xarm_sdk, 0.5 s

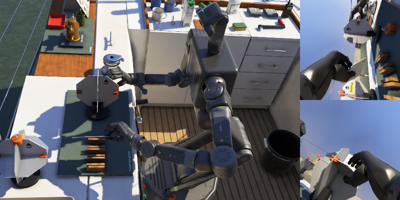R 489 -55 171, 87 47 -16, 9 17 98, 41, tips 15 19 124, 21 75 125, 4 74 125, -13 75 122, -27 76 109. L 494 289 176, 86 -12 -49, -12 89 -43, 0, tips 17 -34 125, 21 -46 116, 5 -44 111, -11 -44 113, -22 -45 101. Base. Camera 530 1277 1359, -14 -71 -69, -99 9 11
right.set_servo_cartesian([489.1, -54.6, 170.9, 99.2, 6.3, 119.2])
right.set_gripper_position(359)
right.move_thumb(15.0, 18.9, 124.4)
right.move_index(21.3, 74.7, 125.0)
right.move_middle(4.0, 74.1, 125.1)
right.move_ring(-12.8, 74.7, 121.5)
right.move_little(-27.3, 76.2, 109.1)
left.set_servo_cartesian([493.9, 288.8, 176.2, -138.8, 49.1, -138.7])
left.set_gripper_position(0)
left.move_thumb(17.1, -34.4, 125.2)
left.move_index(21.1, -45.6, 116.0)
left.move_middle(4.8, -44.4, 110.6)
left.move_ring(-11.2, -43.5, 112.9)
left.move_little(-21.9, -44.9, 100.9)
base.move(0.0, 0.0, 0.0)

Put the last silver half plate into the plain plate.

right.set_servo_cartesian([479.5, -59.4, 171.3, 100.2, 5.9, 119.3])
right.set_gripper_position(363)
right.move_thumb(15.0, 19.1, 124.4)
right.move_index(21.5, 74.4, 125.1)
right.move_middle(4.1, 74.5, 125.3)
right.move_ring(-12.8, 75.0, 121.6)
right.move_little(-27.4, 76.4, 109.1)
left.set_servo_cartesian([493.9, 247.6, 180.8, -119.2, 32.9, -125.7])
left.move_thumb(20.0, -70.7, 107.5)
left.move_index(19.4, -31.7, 105.6)
left.move_middle(6.1, -34.0, 101.3)
left.move_ring(-11.2, -43.4, 112.8)
left.move_little(-22.3, -44.3, 100.6)
base.move(0.0, -0.1, 0.0)
